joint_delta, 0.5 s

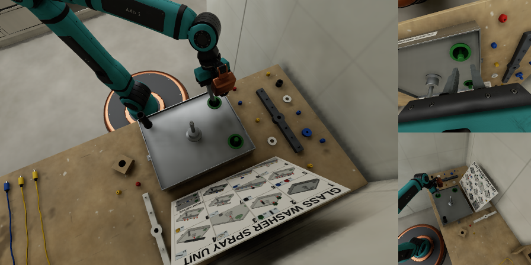R joints -57 -17 121 -19 62 56, 373 361 108, 38 5 -92, -14 99 0, 27. Camera 725 220 712, -36 6 -93, 29 95 -6

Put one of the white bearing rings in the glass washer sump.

R564592409592469237527
